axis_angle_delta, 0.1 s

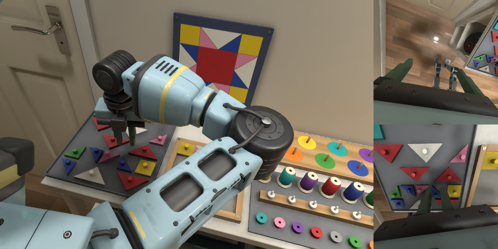R 449 -192 76, 0 1 -100, 12 -99 -1, 22. L 421 223 242, 0 0 -100, 0 -100 0, 110. Camera 29 -382 579, 71 6 -70, 14 -99 6

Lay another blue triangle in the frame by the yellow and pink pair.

right position: -0.6 4.9 -0.3; rotation: 0.29 0.09 0.95 1.5
left position: 0.0 0.0 -0.1; rotation: -0.05 0.26 -0.96 0.1
